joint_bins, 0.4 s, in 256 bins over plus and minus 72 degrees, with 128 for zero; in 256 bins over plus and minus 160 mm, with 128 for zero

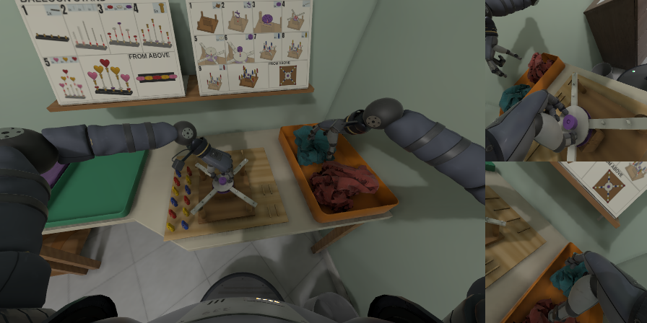R joints 66 64 -62 107 69 -65 23, 564 -286 220, 0 1 -100, 95 32 0, 92, tips 15 -7 124, 24 101 125, 6 100 125, -10 40 66, -21 40 60. L joints 89 39 -107 97 119 -49 -59, 479 75 127, 0 0 -100, 18 98 0, 21, tips 15 -22 124, 15 -72 126, 7 -44 74, -10 -40 66, -21 -39 60. Torso joints 704. Base. Head 0 49. Camera 129 -1 633, 66 0 -75, 0 -100 0

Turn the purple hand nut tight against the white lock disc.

128 128 128 128 128 128 128 246 128 128 128 128 128 128 128 128 128 128 128 128 128 128 128 128 128 128 128 128 128 128 42 128 125 128 128 132 127 128 128 128 128 128 128 128 128 128 128 128 128 128 128 128
